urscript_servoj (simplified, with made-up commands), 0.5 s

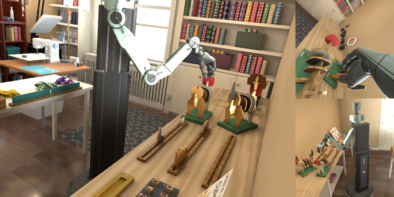R joints -89 31 111 6 -97 -34, 64 631 332, 25 23 -94, -51 86 8, 26, tips 19 34 149, 31 79 150, 9 79 150, -13 49 80. Torso joints 765. Base. Camera 1537 -10 632, -94 16 -31, 13 99 11
servoj([-1.5607, 0.5366, 1.9431, 0.1130, -1.6947, -0.5872])
rq_move(198)
set_thumb([0.019, 0.034, 0.149])
set_index([0.031, 0.079, 0.150])
set_middle([0.009, 0.079, 0.150])
set_ring([-0.013, 0.049, 0.080])
set_torso([0.765])
set_base([0.000, 0.000, 0.0000])

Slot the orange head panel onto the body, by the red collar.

servoj([-1.3446, 0.4586, 2.0691, 0.1719, -1.7964, -0.5084])
rq_move(196)
set_ring([-0.013, 0.049, 0.079])
set_base([0.000, 0.000, -0.0005])
